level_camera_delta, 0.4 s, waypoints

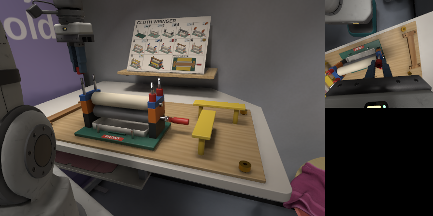R -246 84 554, -1 100 0, -83 -1 56, 19. Camera 299, -1 36 93, 100 2 0

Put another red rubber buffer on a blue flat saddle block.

R500525500501500500491
